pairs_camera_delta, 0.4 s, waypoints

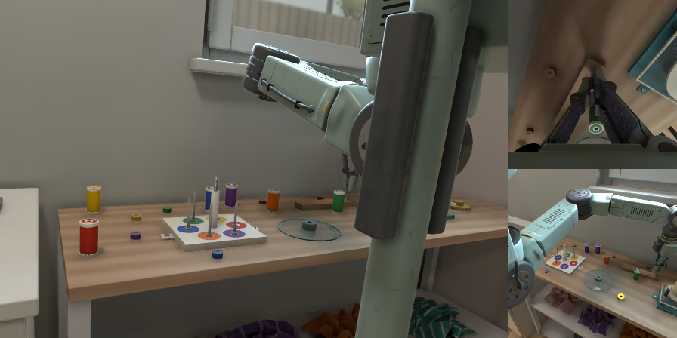R 259 40 1092, -9 98 18, 84 17 -52, 3. Base. Camera 280, 9 -98 -18

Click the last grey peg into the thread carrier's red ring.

position x=-47 y=-29 z=-31 grip=-3 | base forward=+0 left=+0 turn_left=+0.0
